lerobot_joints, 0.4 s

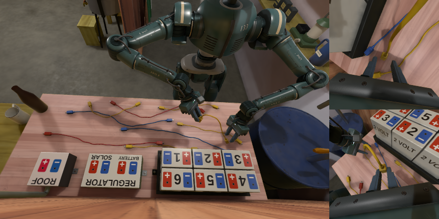R joints 87 58 -100 126 66 -43 23, 437 -105 198, 39 51 -76, 80 -60 1, 16. L joints 76 36 -106 104 50 -60 5, 478 111 51, 36 -10 -93, -91 -23 -33, 40. Torso joints 484. Base. Camera 764 -301 836, -49 4 -87, -2 100 6
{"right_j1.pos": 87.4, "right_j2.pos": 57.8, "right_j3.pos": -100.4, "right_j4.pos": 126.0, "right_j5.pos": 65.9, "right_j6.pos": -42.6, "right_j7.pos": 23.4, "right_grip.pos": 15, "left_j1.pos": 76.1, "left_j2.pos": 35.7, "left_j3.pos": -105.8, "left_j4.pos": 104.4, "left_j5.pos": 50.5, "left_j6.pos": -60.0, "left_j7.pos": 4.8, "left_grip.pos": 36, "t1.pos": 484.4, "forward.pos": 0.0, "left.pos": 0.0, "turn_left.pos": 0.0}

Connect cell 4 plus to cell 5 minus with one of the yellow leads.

{"right_j1.pos": 87.4, "right_j2.pos": 57.8, "right_j3.pos": -100.4, "right_j4.pos": 126.0, "right_j5.pos": 65.9, "right_j6.pos": -42.6, "right_j7.pos": 23.3, "right_grip.pos": 0, "left_j1.pos": 74.7, "left_j2.pos": 32.0, "left_j3.pos": -106.7, "left_j4.pos": 98.2, "left_j5.pos": 51.3, "left_j6.pos": -58.4, "left_j7.pos": 0.3, "left_grip.pos": 1, "t1.pos": 484.4, "forward.pos": -0.1, "left.pos": -0.2, "turn_left.pos": 0.0}
